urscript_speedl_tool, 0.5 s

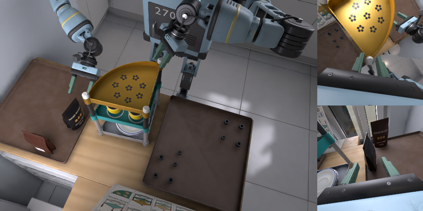R -291 934 552, -26 43 -87, -96 -1 28, 66. L 41 718 571, -37 91 -20, -46 1 89, 34. Base. Camera 1931, 4 88 47, 100 -5 0

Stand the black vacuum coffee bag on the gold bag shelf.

speedl(in_tool([0.006, -0.003, 0.033, 0.00, 0.00, 0.01]), a=5) # right
rq_move(101) # right
speedl(in_tool([0.001, -0.010, -0.049, 0.01, 0.00, -0.03]), a=5) # left
rq_move(175) # left
set_base([0.000, 0.000, 0.000])
